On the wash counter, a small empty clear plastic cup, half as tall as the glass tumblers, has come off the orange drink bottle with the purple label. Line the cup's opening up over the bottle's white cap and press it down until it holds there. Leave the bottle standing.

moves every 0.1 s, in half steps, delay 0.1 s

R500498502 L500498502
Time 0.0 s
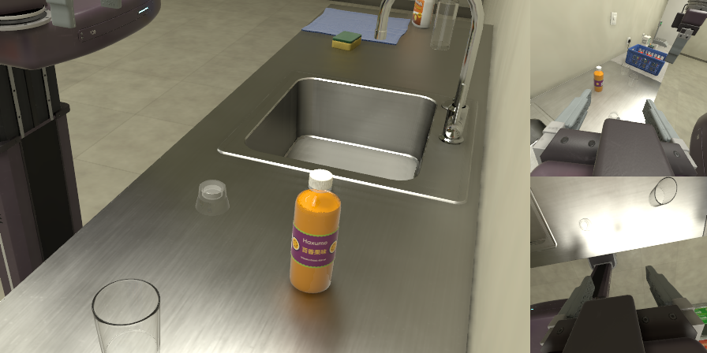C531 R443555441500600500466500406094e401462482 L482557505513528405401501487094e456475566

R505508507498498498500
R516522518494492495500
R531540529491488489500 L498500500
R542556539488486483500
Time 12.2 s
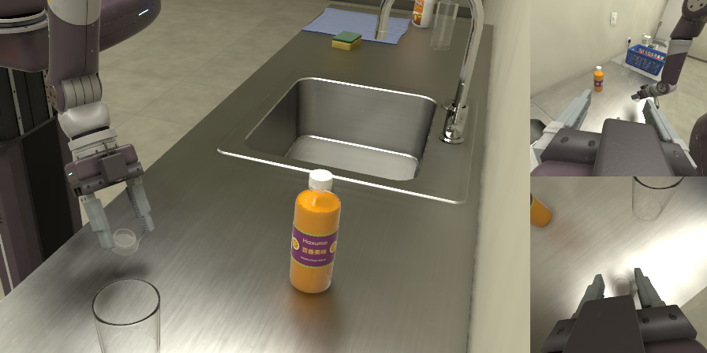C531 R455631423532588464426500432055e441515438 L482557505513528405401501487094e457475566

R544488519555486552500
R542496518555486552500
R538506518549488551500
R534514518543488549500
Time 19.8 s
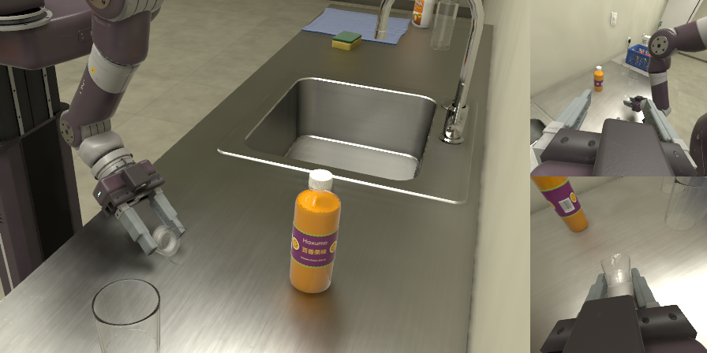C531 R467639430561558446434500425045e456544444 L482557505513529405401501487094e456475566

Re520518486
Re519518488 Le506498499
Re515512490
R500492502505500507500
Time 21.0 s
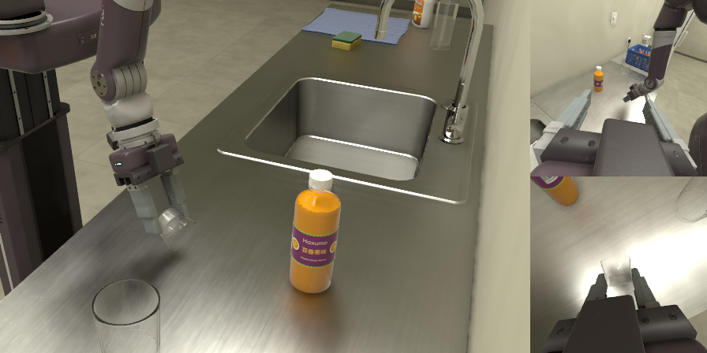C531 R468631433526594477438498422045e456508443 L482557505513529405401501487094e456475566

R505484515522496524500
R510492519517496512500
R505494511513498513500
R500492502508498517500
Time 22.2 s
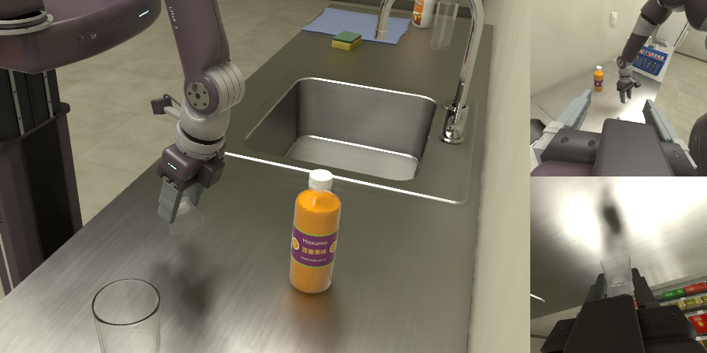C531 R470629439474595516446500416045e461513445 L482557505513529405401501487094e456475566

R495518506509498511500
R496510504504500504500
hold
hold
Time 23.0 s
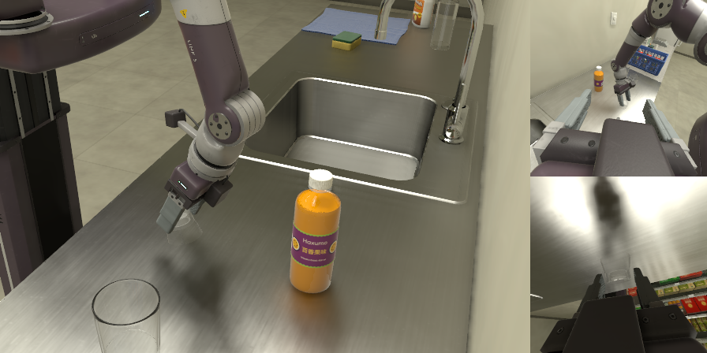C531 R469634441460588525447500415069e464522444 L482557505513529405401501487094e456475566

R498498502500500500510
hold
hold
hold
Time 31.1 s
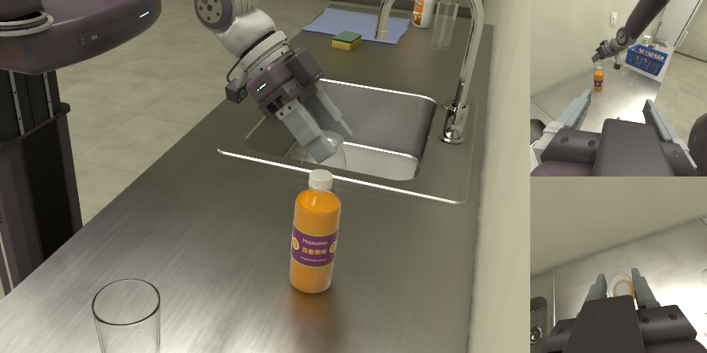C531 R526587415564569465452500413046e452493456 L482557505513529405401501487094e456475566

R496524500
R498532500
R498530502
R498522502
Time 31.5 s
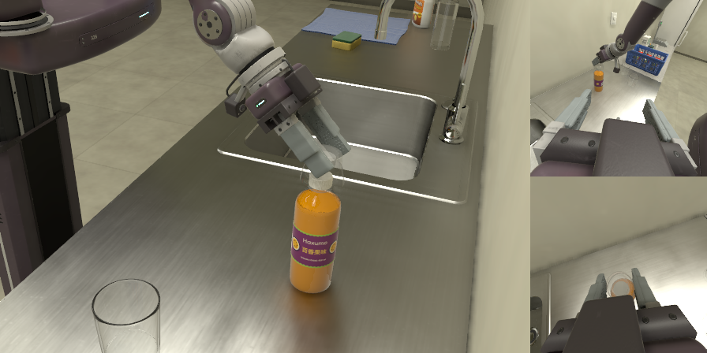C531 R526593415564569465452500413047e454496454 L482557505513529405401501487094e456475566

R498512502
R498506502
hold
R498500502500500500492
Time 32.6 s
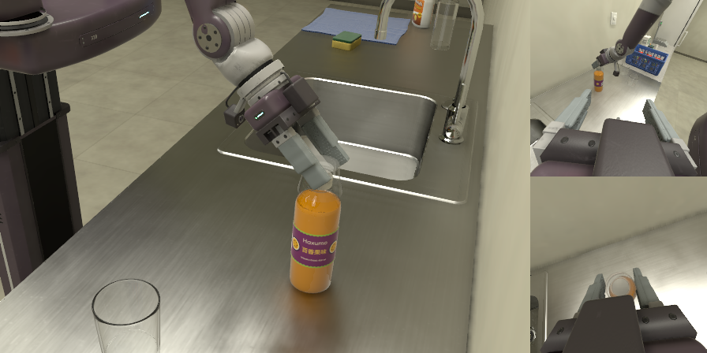C531 R525597415564569465452500413051e456499453 L482557505513529405401501487094e456475566

R498504502
R498504502
hold
hold
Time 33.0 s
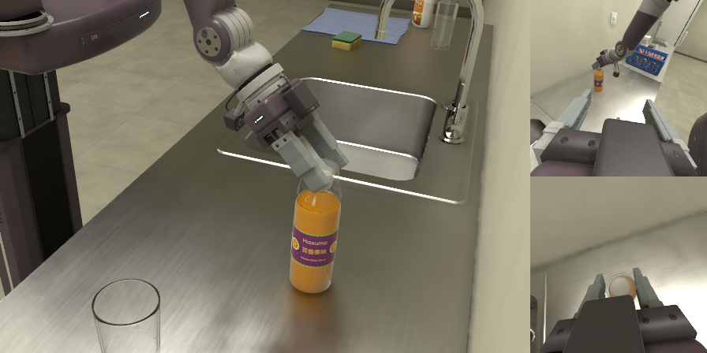C531 R525598415564569465452500413051e456499453 L482557505513529405401501487094e456475566

R498498502
hold
hold
R498502502
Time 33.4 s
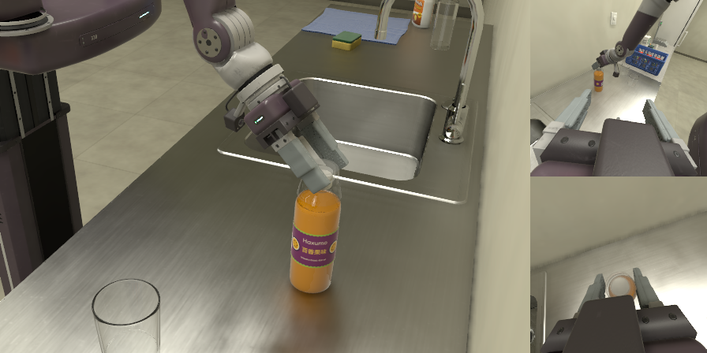C531 R525598415564569465452500413051e456500453 L482557505513529405401501487094e456475566

R498508502
R498510502
R498508502
R498512502
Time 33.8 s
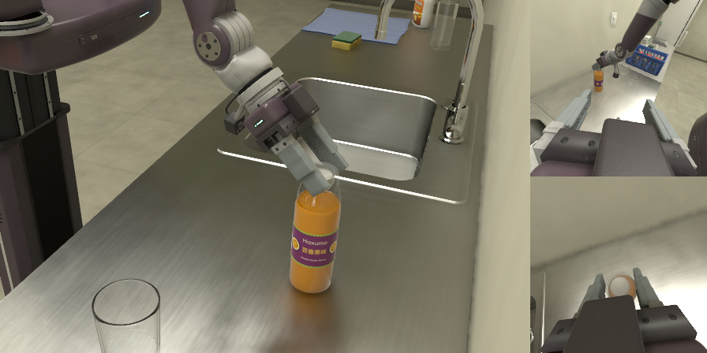C531 R525599415564568465451500413051e457501453 L482557505513529405401501487094e456475566

R498514502
R498516502
R498516502
hold
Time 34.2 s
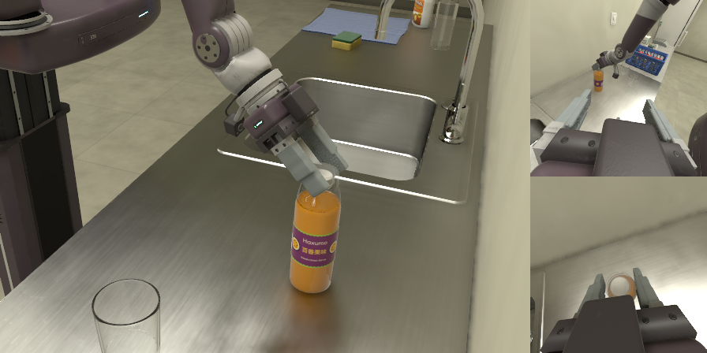C531 R525600415564568464451500413051e457501453 L482557505513528405401501487094e456475566

hold
R498508502
R498500502
R498498502
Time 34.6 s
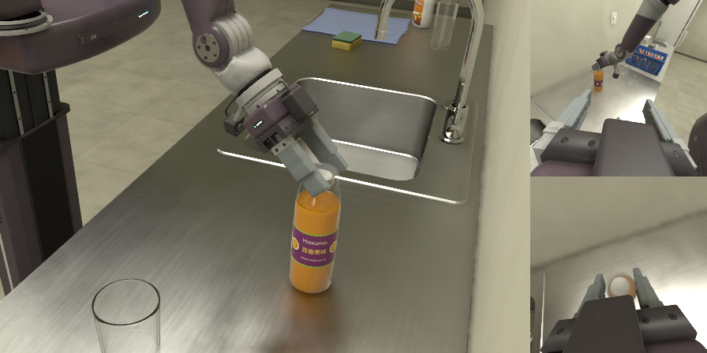C531 R525600415564568464451500413051e457501453 L482557505513528405401501487094e456475566

R498496502
hold
hold
hold
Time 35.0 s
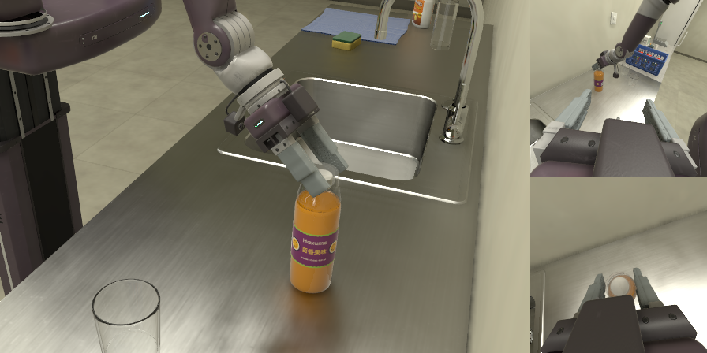C531 R525600415564569465452500413051e457501453 L482557505513529405401501487094e456475566

R498496502500500500528
hold
hold
hold
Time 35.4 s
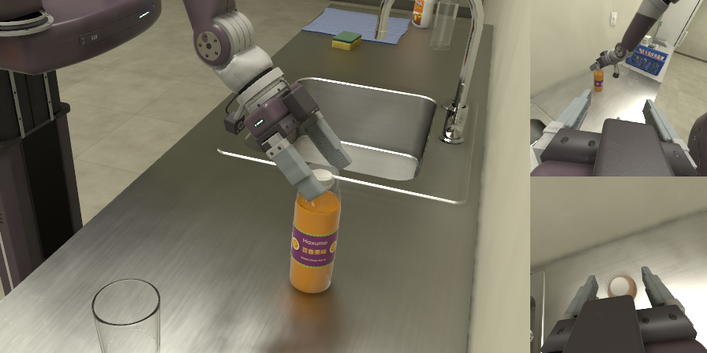C531 R525599415563569465452500413079e457500453 L482557505513529405401501487094e456475566

hold
hold
R485482508500500500514
R470464517
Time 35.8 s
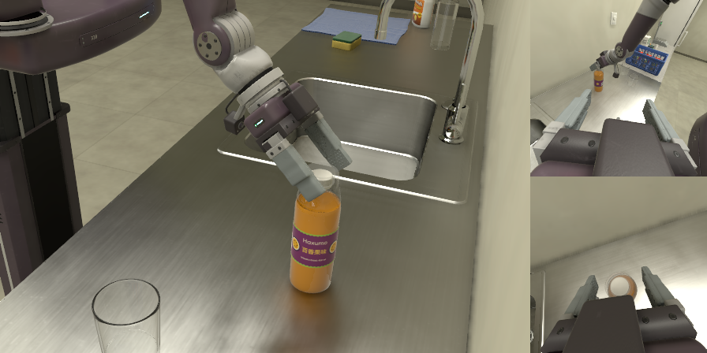C531 R525599415563569465452500413079e457500453 L482557505513529405401501487094e456475566

R459448524
R457440526
R459442524
R466448519
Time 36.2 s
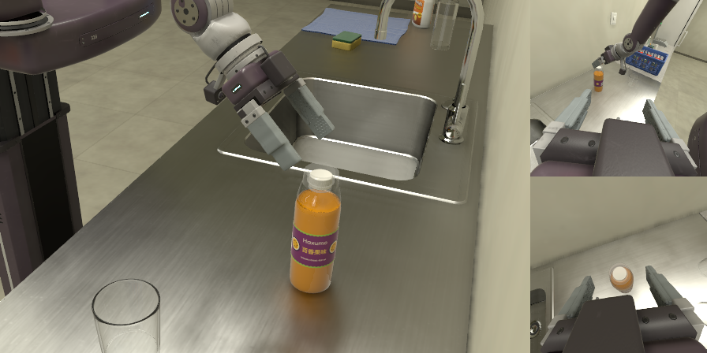C531 R517588420564568465451500413093e450491457 L482557505513528405401501487094e456475566

R474458515
R479466512
R487480507
hold
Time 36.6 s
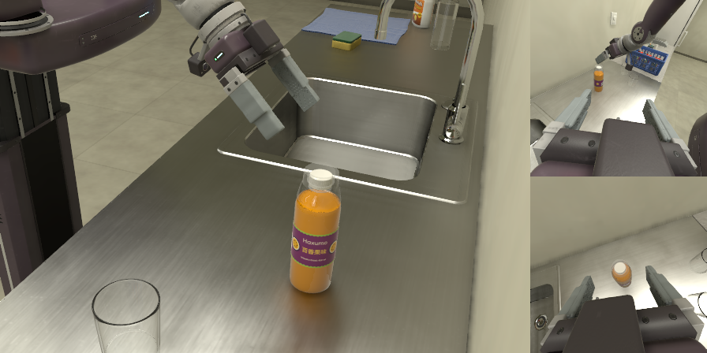C531 R512580422564569465451500413093e442483461 L482557505513529405401501487094e456475566

hold
hold
R498496502
hold
hold
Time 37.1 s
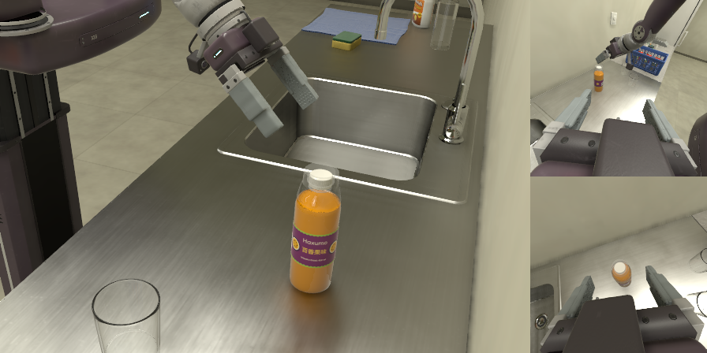C531 R512580422563569465451500413093e442482461 L483557505513529405401501487094e456475566

hold
hold
hold
hold
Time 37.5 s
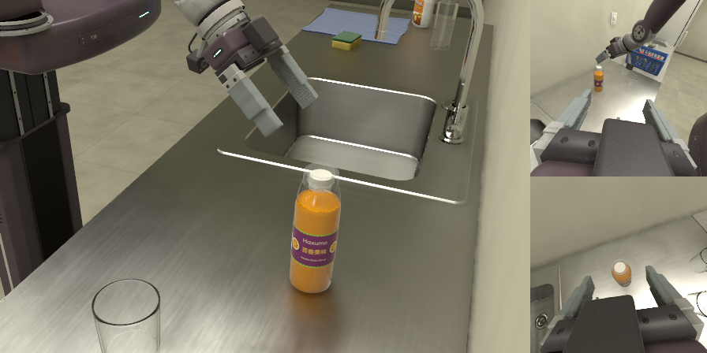C531 R512580423563569465451500413093e442482461 L482557505513529405401501487094e456475566

hold
hold
hold
hold
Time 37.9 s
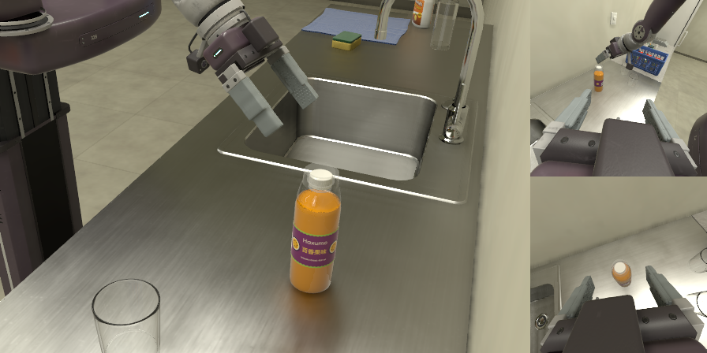C531 R512580423563569465451500413093e442482461 L482557505513529405401501487094e456475566

done
